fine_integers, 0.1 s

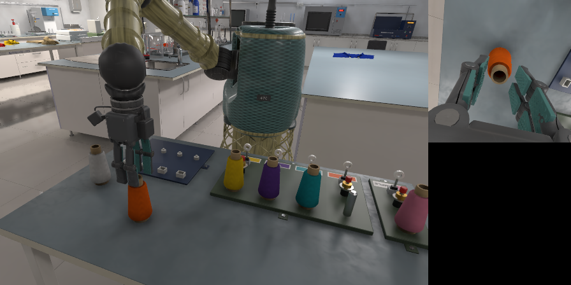R 878 -305 134, 1 0 -100, -98 21 -1, 44. Camera 1363 -63 455, -90 -12 -43, -14 99 3
87812,-30484,13421,-19776,24348,-55,4389

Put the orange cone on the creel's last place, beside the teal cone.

87802,-30439,12472,-19774,24340,-68,4391
